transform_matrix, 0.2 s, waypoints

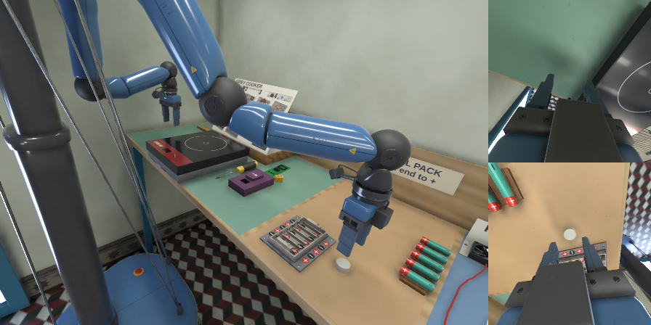R 349 -645 929, 0 1 -100, -100 6 0, 48. L 360 269 973, 0 0 -100, 26 -96 0, 60. Base. Camera -108 -770 1295, 61 66 -43, 76 -65 7
right matrix: -0.063 -0.998 -0.003 0.349 -0.998 0.063 0.007 -0.645 -0.007 0.003 -1.000 0.929; gripper: 0.048
left matrix: 0.965 0.264 -0.003 0.360 0.264 -0.965 0.004 0.269 -0.002 -0.005 -1.000 0.973; gripper: 0.060
base: 0.000 0.000 0.000

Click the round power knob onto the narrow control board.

right matrix: -0.070 -0.998 0.000 0.350 -0.998 0.070 -0.005 -0.644 0.005 -0.001 -1.000 0.922
left matrix: 0.965 0.264 -0.003 0.359 0.264 -0.965 0.004 0.270 -0.002 -0.004 -1.000 0.973
